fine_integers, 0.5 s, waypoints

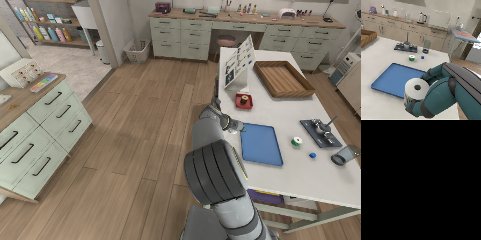R 524 76 1002, 56 -3 -83, -5 -100 0, 36, tips 13 16 104, 17 65 105, 4 65 105. Base. Head 16 48. Camera 16 183 1555, 64 18 -74, 27 -96 0
52385,7597,100191,29897,-725,9151,3620,1268,1595,10421,1741,6486,10514,351,6464,10463,0,0,0,2785,8369

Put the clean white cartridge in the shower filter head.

52369,7548,100208,29902,-723,9157,2130,1375,3591,9924,1688,5018,10239,328,5873,10377,1884,-13899,146,2780,8370
